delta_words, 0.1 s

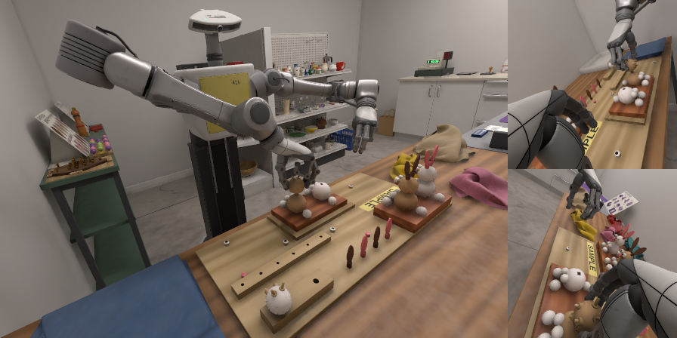R 91 310 597, 1 100 2, 99 -1 17, 39, tips 14 22 134, 26 77 136, 7 77 135, -11 47 60. L 337 296 811, -21 97 -15, 17 19 97, 64, tips 12 -11 134, 25 -91 135, 7 -91 135, -11 -43 71. Base. Camera 441, -4 39 92, 100 9 0

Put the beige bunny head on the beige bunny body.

R left 1 down 1 close 15t500509499i499495499m500496499r500499500 L right 0 close 1t500500500i500500500m500500500r500500500 B500500500
